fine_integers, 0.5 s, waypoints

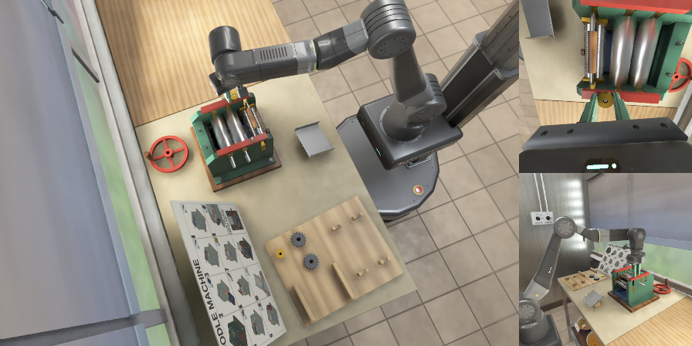R 620 -194 205, 0 0 -100, 99 15 0, 27. Base. Camera 729 362 1144, -9 -30 -95, -93 37 -3
61994,-19365,20504,20425,23832,29,2703,0,0,0

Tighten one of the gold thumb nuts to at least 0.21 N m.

62015,-19350,20520,29974,9390,152,2,-2,2,-1
